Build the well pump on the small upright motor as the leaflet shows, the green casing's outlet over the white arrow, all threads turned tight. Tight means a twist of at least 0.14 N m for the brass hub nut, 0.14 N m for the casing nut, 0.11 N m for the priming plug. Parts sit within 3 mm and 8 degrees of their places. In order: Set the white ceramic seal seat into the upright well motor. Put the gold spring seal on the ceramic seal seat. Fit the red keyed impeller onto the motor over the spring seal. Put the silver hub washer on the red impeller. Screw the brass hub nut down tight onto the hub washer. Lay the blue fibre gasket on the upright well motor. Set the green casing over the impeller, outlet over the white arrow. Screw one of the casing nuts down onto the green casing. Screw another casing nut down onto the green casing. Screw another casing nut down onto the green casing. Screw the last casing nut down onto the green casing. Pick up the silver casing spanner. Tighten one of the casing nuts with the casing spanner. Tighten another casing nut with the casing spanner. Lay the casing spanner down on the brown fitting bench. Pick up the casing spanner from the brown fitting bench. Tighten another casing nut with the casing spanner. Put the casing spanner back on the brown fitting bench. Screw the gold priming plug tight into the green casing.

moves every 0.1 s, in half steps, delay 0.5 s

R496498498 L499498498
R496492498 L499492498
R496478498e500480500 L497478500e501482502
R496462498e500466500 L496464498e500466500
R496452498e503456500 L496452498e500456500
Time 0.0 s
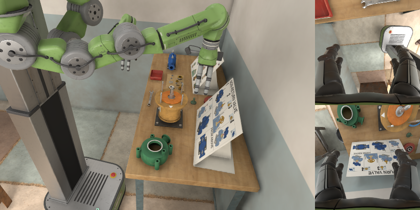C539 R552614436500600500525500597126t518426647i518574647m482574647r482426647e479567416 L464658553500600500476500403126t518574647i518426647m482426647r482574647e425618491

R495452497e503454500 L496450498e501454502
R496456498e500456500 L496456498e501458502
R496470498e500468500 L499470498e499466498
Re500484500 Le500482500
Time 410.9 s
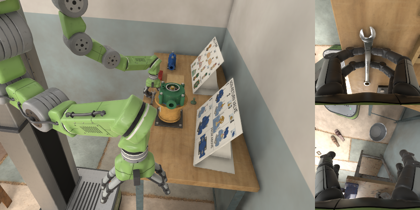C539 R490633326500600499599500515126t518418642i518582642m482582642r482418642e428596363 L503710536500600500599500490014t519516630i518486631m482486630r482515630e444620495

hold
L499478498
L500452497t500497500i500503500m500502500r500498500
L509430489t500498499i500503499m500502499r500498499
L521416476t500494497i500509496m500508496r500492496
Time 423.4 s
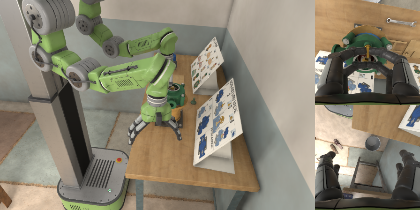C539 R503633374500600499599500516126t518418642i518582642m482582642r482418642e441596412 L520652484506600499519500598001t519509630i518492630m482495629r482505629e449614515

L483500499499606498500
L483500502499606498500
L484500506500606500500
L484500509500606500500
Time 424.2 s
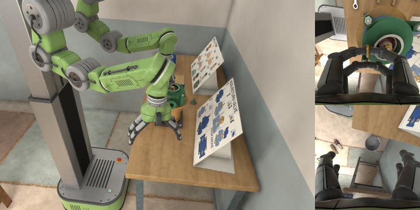C539 R503633374500600499599500516126t518418642i518582642m482582642r482418642e441596412 L515652481498600493597500478001t519508630i518492630m482494629r482505629e447606516

L496500511500562500500
hold
L498500504500502500500
hold
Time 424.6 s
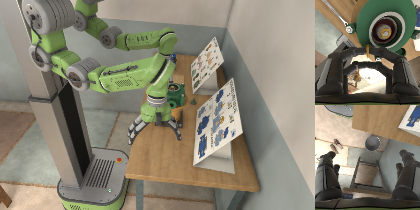C539 R503633374500600499599500516126t518418642i518582642m482582642r482418642e441596412 L512652483494600496551500414001t519508630i518492630m482494629r482505629e446603516

Lt499487491i501521485m500519487r500481487
L497498503t500495497i500508496m500507496r500493496
L498496501t500501500i500500501m500501500r500499500
L498490501t500501500i500499500m500499500r500501500e504504499
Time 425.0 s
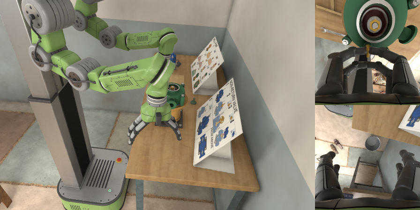C539 R503633374500600499599500516126t518418642i518582642m482582642r482418642e441596412 L511652484493600499516500401001t519508630i518492630m482494629r482505629e446602516

L498484501499494498500t500502500i500498500m500498500r500501500e504504499
L500480494499458498500t500502499i500498499m500498499r500502499
L502480490500418500500t500505499i500494499m500494499r500507499
L505490490501400502500t500504500i500495500m500494501r500507500
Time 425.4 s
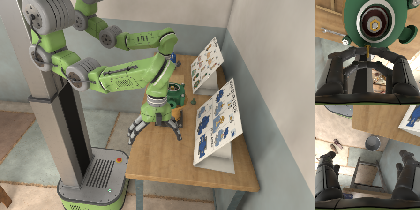C539 R503633374500600499599500516126t518418642i518582642m482582642r482418642e441596412 L511652484493600499516500401001t519509631i518492631m482494629r482505630e446602516

L508498491500396500500r500506501e507516496
Re502498499 L511500491500396500500t499500500m500497501e504514499
L510500494500396500500r500502501
L511498498500396500500
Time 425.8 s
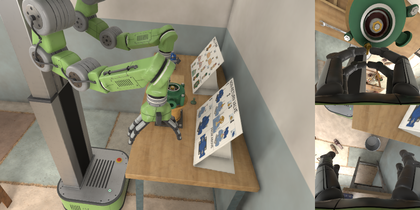C539 R503633374500600499599500516126t518418642i518582642m482582642r482418642e441596412 L512648483494600497546500411008t519513630i518489631m482491629r482508629e447604515

L511498501500396500500
L511498504500398500500e503508500
L512498505500398500500
L511500509500396500500
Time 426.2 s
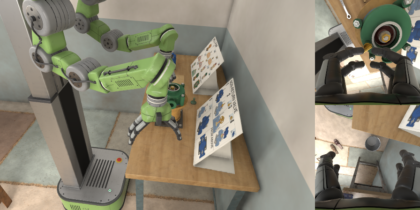C539 R503633374500600499599500516126t518418642i518582642m482582642r482418642e441596412 L515648481498600493595500470013t518515631i518485631m482486630r482514630e448608515

L509500511500398500500e504510499
L508498512500398500500e502500499
L505500514500396500500e502502499
L500502516500396500500e500502500
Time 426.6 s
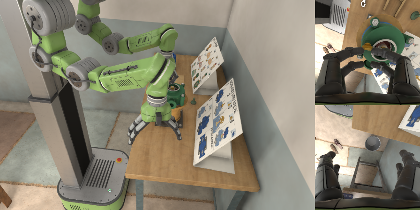C539 R503633374500600499599500516126t518418642i518582642m482582642r482418642e441596412 L518648481503600494589500547013t518515631i518485631m482485630r482515631e449611514

L499502514500404500500t500497500i500503500m500502500r500497500
L498512510500440500500t500495500i500505500m500505500r500495500e500506500
L498522504t500495500i500505500r500495500e496508501
L498516501t500496500i500505500m500505500r500495500
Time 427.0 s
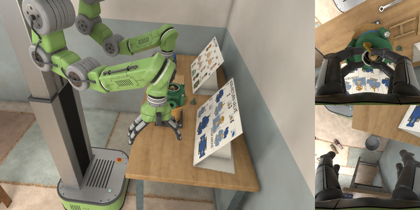C539 R503633374500600499599500516126t518418642i518582642m482582642r482418642e441596412 L520648484506600498530500595013t518515631i518485631m482485630r482515631e450613514

L497508500500508500500t500497500i500505500m500505500r500495500
L496502495500544500500t500502500i500500499m500505500r500495500
L496502490500582500500i500499499m500505500r500496500
L495502488500600500500t500494496i500511493m500508494r500491493
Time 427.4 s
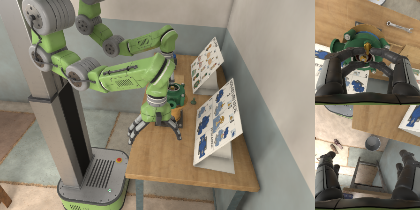C539 R503633374500600499599500516126t518418642i518582642m482582642r482418642e441596412 L520651485506600501484500599005t518510631i518489631m482489630r482511631e449614514

L492500488499604498500t500486491i500521486m500517486r500482485
L489498491499606498500t500482487i500528479m500523479r500476478
L488498492499604498500i500526480m500522482r500477481
L486498496499602498500t501483487i500527480m500523482r500476481
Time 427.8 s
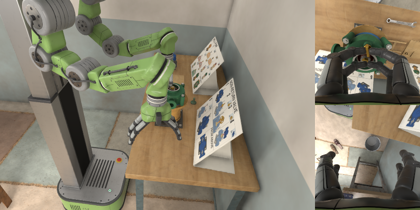C539 R503633374500600499599500516126t518418642i518582642m482582642r482418642e441596412 L520652484506600499516500599005t518511631i518489631m482493631r482507632e449613515

L485498498500602500500
L484498500500604500500
L484498503500604500500
L485498508499604498500
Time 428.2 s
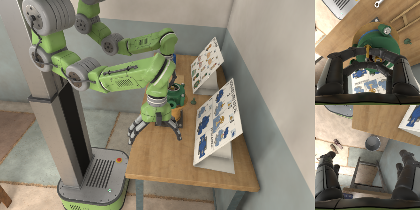C539 R503633374500600499599500516126t518418642i518582642m482582642r482418642e441596412 L518652481504600494581500558001t518508630i518492630m482495628r482505629e448610515

L487498509499604498500
L488498511499602498500
L491498514500602500500e502490499
L492498515500604500500e504500499
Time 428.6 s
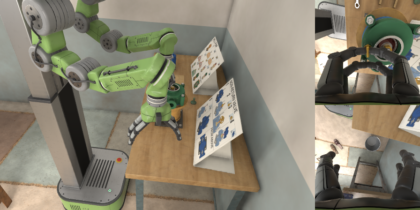C539 R503633374500600499599500516126t518418642i518582642m482582642r482418642e441596412 L515652480498600493599501484001t519508630i518492631m482495629r482505629e447606515

L495500515499596498500e502506499
Re500498500 L498500510499560498500e502506499
L498498504500522500500e504502499
hold
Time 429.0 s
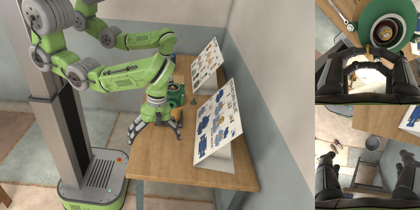C539 R503633374500600499599500516126t518418642i518582642m482582642r482418642e441596412 L512652482494600496559500419001t519509630i518492631m482495629r482505629e446602516

hold
Lt499487491i500521485m500518488r500481487
L498496501t500495497i500508496m500507496r500493496
L498488501t500501500i500500501m500501500r500500501
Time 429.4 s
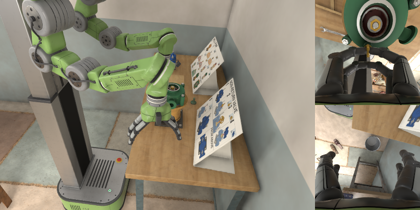C539 R503633374500600499599500516126t518418642i518582642m482582642r482418642e441596412 L511652484493600499516500401001t519509630i518492631m482495629r482505629e446603516

L500482500500492500500t500501500i500499500m500499500r500501500
L502480496500456500500t500502499i500498499m500498499r500501499
L502484490500418500500t500502499i500498498m500498499r500502498
L504490489500400500500t500506500i500494500m500494500r500507500
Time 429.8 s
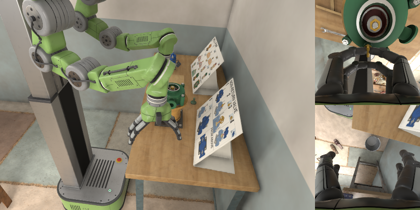C539 R503633374500600499599500516126t518418642i518582642m482582642r482418642e441596412 L511652484493600499516500401001t519509631i518492631m482494629r482505629e446603516

Re502498499 L508496491500398500500t500504500i500495500m500494501r500507501e506518498
L509500492500398500500
L510500496500396500500m500497501r500503501
L511498498500396500500e504514499
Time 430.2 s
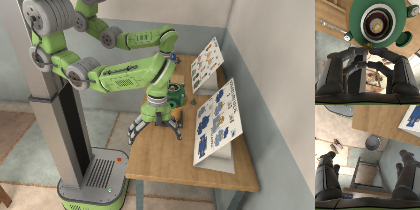C539 R503633374500600499599500516126t518418642i518582642m482582642r482418642e441596412 L512648483494600497547500412005t519511630i518490631m482492629r482507629e447603515

L513498499500396500500
L513498502500398500500
L511500506500398500500e504512499
L511500509500396500500
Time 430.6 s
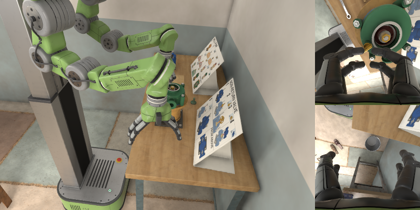C539 R503633374500600499599500515126t518418642i518582642m482582642r482418642e440596412 L514648481498600493595500470013t519515630i518485631m482486630r482514630e448608515

L508500512500398500500
L506498513500396500500e504506499
L503500513500396500500e502496499
Re504506499 L502500514500398500500e500496500
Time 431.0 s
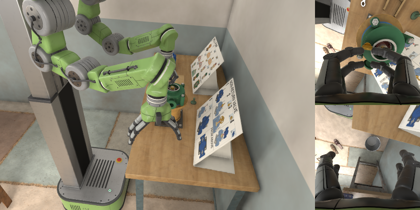C539 R503633374500600499599500516126t518418642i518582642m482582642r482418642e440596412 L518648481503600494589500547014t519515630i518485631m482486630r482514630e449611514

L499504514500404500500t500496500i500503499m500502500r500497500e498500501
L498514510500440500500t500494500i500505499m500504500r500495500
L498520504500480500500i500505500m500504500r500495500
L500516503t500496500i500505500m500504500r500495500
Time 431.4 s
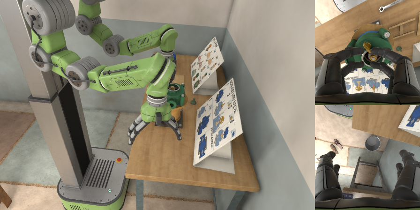C539 R503633374500600499599500516126t518418642i518582642m482582642r482418642e440595412 L520648484506600498530500596014t519515630i518485631m482486630r482514630e450613514

L498508501500508500500t500497500i500505500m500504500r500495500
L498502494500544500500t500502500i500499500m500504500r500495500
L496502490500582500500i500499500m500505500
L495502488500600500500t499500500i500502499m500501500r500499499
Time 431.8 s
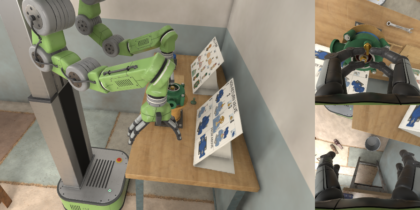C539 R503633374500600499599500516126t518418642i518582642m482582642r482418642e441596412 L520651485507600501484500599005t519510630i518489630m482489630r482511631e449614514

L492500488499604498500t500492496i500513493m500509494r500490493
L489498491499604498500t500485491i500523485m500518486r500481485
L486498493499604498500t500482487i500527479m500524480r500476479
L488498495499604498500r500476480
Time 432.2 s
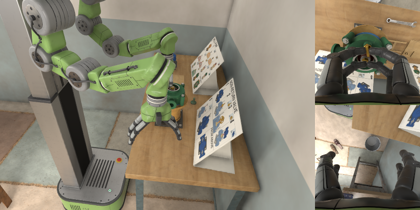C539 R503633374500600499599500516126t518418642i518582642m482582642r482418642e441596412 L520652484506600499516500599005t519511630i518489631m482492631r482506631e449614515

L485498498500604500500t500483487i500526480m500524481
L484496500500602500500
L484498503500604500500
L484498506499604498500
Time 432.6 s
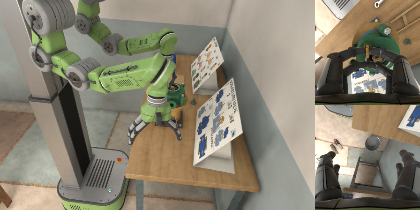C539 R503633374500600499599500516126t518418642i518582642m482582642r482418642e441596412 L518652481504600494581500558001t519508630i518491630m482493629r482505630e448611515

L485498508499604498500
L488498511500602500500e500484500
L489498512500604500500e502494499
L492498515500604500500e500498500
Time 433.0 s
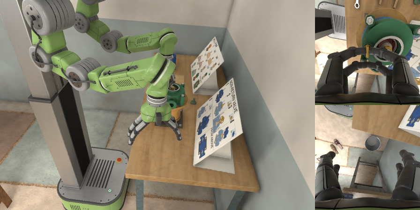C539 R503633374500600499599500516126t518418642i518582642m482582642r482418642e441596412 L515652480498600493599501484001t519508630i518491631m482494629r482504629e447606515

L495498515499596498500e500498500
L496498511500560500500e500500500
L497498505500520500500e503500500
hold
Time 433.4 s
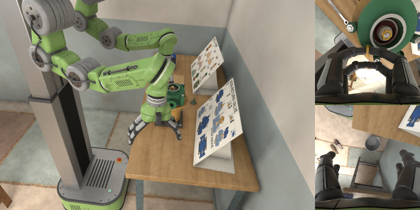C539 R503633374500600499599500516126t518418642i518582642m482582642r482418642e441596412 L512652482494600496558500419001t519508630i518491631m482494629r482504629e446603516

hold
L498496501t499487490i500521485m500518487r500481486
L500494503t500495497i500508496m500507496r500493496
L498488501t500501500i500500501m500500501r500500501
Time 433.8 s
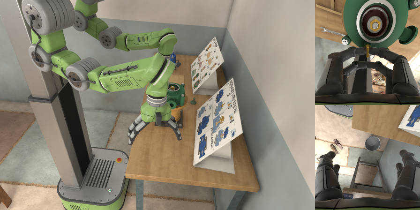C539 R503633374500600499599500516126t518418642i518582642m482582642r482418642e441596412 L511652484493600499516500401001t519508630i518491631m482494629r482504629e446603516

L498482501499494498500t500501500i500499500m500499500r500501500
L500478497499458498500t500502499i500498499m500499499r500501499
L502482490500418500500t500502499i500498499m500498499r500502499
L506492489501400502500t500506500i500494500m500494500r500507500
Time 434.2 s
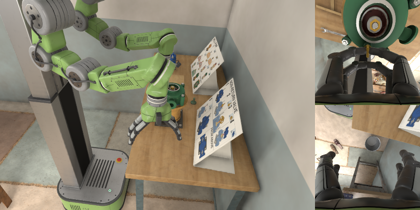C539 R503633374500600499599500516126t518418642i518582642m482582642r482418642e441596412 L511652484493600499516500401001t518508630i518492631m482494629r482504629e446603516

L508498491500396500500t500504500i500495500m500494501r500508501
L509500492500396500500m500495501e504520499
L510500494498396501500e504512499
L511498498500398500500
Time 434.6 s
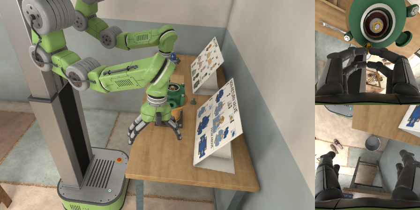C539 R503633374500600499599500516126t518418642i518582642m482582642r482418642e441596412 L512648483494600497547500411005t519511630i518490631m482492629r482507629e447603516

L511498501500398500500
L511498504500396500500
L511500506500396500500e504512499
L511500509500398500500e503502500
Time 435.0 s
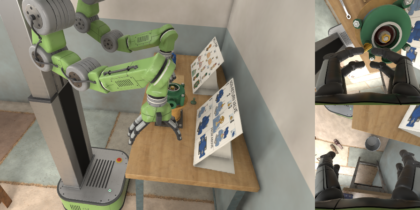C539 R503633374500600499599500516126t518418642i518582642m482582642r482418642e441596412 L515648481498600493596500471013t519515630i518485631m482486630r482514630e448608515

L509500511500398500500
L506498513500396500500
L505498514500396500500e505504496
L502500514500396500500e502496499
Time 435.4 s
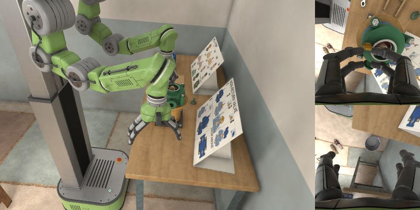C539 R503633374500600499599500516126t518418642i518582642m482582642r482418642e441596412 L518648481503600494588500547014t519515630i518485631m482486630r482515631e449612514

L500504516500404500500t500497500i500503499m500502500r500497500e500494500
L498514510500440500500t500494500i500506499m500504500r500495500e498502501
L498520504r500495500e496508501
L498518501t500496500i500505500m500504500r500495500
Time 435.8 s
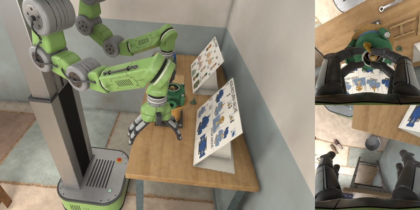C539 R503633374500600499599500516126t518418642i518582642m482582642r482418642e441596412 L520648484506600498530500595014t519515630i518485631m482486630r482515631e450613514

L497508500500508500500t500499500i500502500m500504500r500495500
L496502495500544500500t500502500i500499500m500504500r500495500
L496502490500582500500m500504500r500496500
L495500488499600498500t499500500i500501499m500501500r500499499
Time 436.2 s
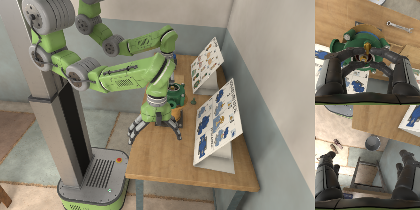C539 R503633374500600499599500516126t518418642i518582642m482582642r482418642e441596412 L520651486507600501484500599004t519510630i518489630m482489630r482511631e449614514

L492498488499604498500t500492496i500512494m500510494r500490493
L489498491500604500500t500486491i500522486m500519486r500481485
L488498492500604500500t500482487i500527479m500524480r500476479
L488498495499602498500i500525481r500476480
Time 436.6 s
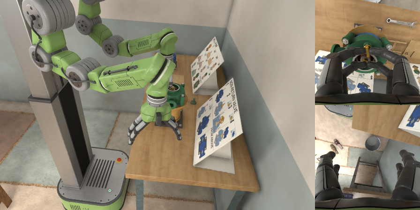C539 R503633374500600499599500516126t518418642i518582642m482582642r482418642e441596412 L520652484506600499516500599006t519511630i518489631m482492631r482506631e449613515

L486498496499602498500t500483488i500526481r500476481
L484498500500604500500
L483498502500604500500i500526480
L486498505500604500500t501483487
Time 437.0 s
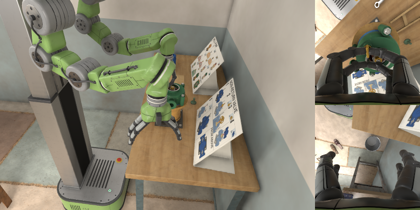C539 R503633374500600499599500516126t518418642i518582642m482582642r482418642e441596412 L518652481503600495581500558001t518508630i518491630m482494629r482504629e448610515

L485498508499604498500
L485498510499604498500e498488501
L488498513500604500500e502496499
L491498514500604500500e503498500
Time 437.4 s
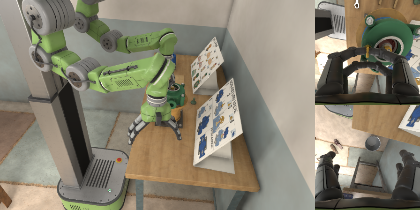C539 R503633374500600499599500516126t518418642i518582642m482582642r482418642e441596412 L515652481499600493599500484001t518508630i518491630m482494629r482504629e447606516

L493498514500596500500e502500499
L496498511500560500500
hold
Lt499484488i500524482m500522484r500478483
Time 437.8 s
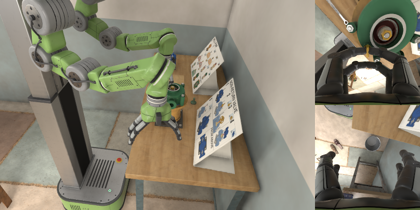C539 R503633374500600499599500516126t518418642i518582642m482582642r482418642e441596412 L512652482494600496558500419001t519508630i518491631m482494629r482504629e446603516

L498498501499500498500i500525481m500523483r500477482
Lt500483486i500526479m500524481r500476480
L497498503t501486489i500522484m500520486r500480485
Lt501491493i500515490m500513491r500486491
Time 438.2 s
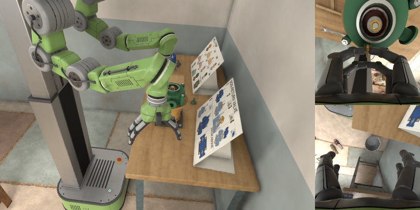C539 R503633374500600499599500516126t518418642i518582642m482582642r482418642e441596412 L511652484493600499516500401001t519508630i518491631m482494629r482504629e446603516

Lt500497498i500506497m500505497r500495497
L498494501t499500500i500500501m500500501r500500501
L498490501t499501500i500499500m500499500r500501500
L498484501498492501500t500502499i500498499m500499499r500501499
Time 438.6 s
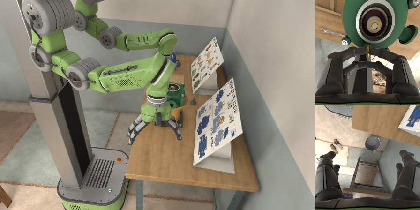C539 R503633374500600499599500516126t518418642i518582642m482582642r482418642e441596412 L511652484493600499516500401001t518508630i518491631m482494629r482504629e446603516

L500482497500456500500t500502499i500498499m500498499r500502499
L502482490500418500500t500505500i500495500m500495500r500507500
L504490489500400500500t500504500m500494501r500508500
L508496491500396500500i500497500r500506501
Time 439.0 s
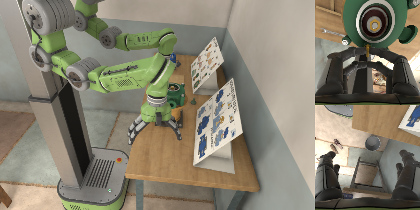C539 R503633374500600499599500516126t518418642i518582642m482582642r482418642e441596412 L511651484493600499516500401003t518510631i518490632m482493630r482506631e446603516

L510500494500396500500e507518496
L512500495500398500500m500498500r500502500
L511500498500398500500r500501500
L511498501500398500500m500499500e506514498
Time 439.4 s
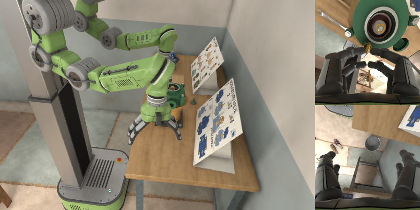C539 R503633374500600499599500516126t518418642i518582642m482582642r482418642e441596412 L512648482495600495563500422012t518514631i518486631m482488630r482511630e447605515

L511498504500398500500
L512500505500396500500
L512500508500396500500e506512498
L509498511500398500500e503504500
